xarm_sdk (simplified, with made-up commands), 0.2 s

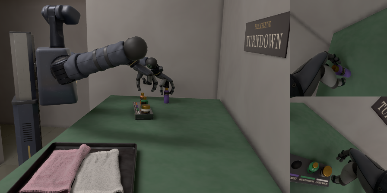R 470 -153 158, 0 0 -100, 87 -48 0, 54, tips 15 12 125, 24 81 126, 7 81 126, -10 40 66, -22 39 60. L 719 111 71, 0 0 -100, -100 -2 0, 49, tips 15 -15 124, 24 -79 126, 6 -78 125, -10 -40 66, -21 -39 60. Base. Camera -15 -1383 404, 36 91 -21, 93 -36 1
right.set_servo_cartesian([470.0, -153.3, 157.6, 179.9, 0.1, 61.0])
right.set_gripper_position(477)
right.move_thumb(14.7, 12.2, 124.5)
right.move_index(24.2, 81.3, 125.7)
right.move_middle(6.7, 81.0, 125.6)
right.move_ring(-10.1, 39.9, 66.3)
right.move_little(-21.7, 38.7, 59.9)
left.set_servo_cartesian([719.2, 111.3, 70.6, -179.9, 0.2, -88.6])
left.set_gripper_position(433)
left.move_thumb(14.7, -14.8, 124.5)
left.move_index(24.1, -79.0, 125.6)
left.move_middle(6.1, -78.5, 125.1)
left.move_ring(-9.9, -40.2, 65.7)
left.move_little(-21.1, -39.4, 59.7)
base.move(0.0, 0.0, 0.0)

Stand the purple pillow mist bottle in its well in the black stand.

right.set_servo_cartesian([469.8, -153.3, 157.6, 179.9, 0.1, 61.0])
right.set_gripper_position(480)
right.move_thumb(14.2, 12.3, 124.5)
right.move_index(24.2, 81.7, 125.7)
right.move_ring(-10.2, 39.8, 66.2)
right.move_little(-21.5, 38.7, 60.0)
left.set_servo_cartesian([719.7, 111.3, 71.2, -179.9, 0.1, -88.6])
left.set_gripper_position(435)
left.move_thumb(14.9, -14.9, 124.5)
left.move_index(24.1, -79.1, 125.6)
left.move_ring(-9.9, -40.6, 65.4)
left.move_little(-21.7, -39.5, 59.3)
base.move(-0.1, 0.0, 0.0)
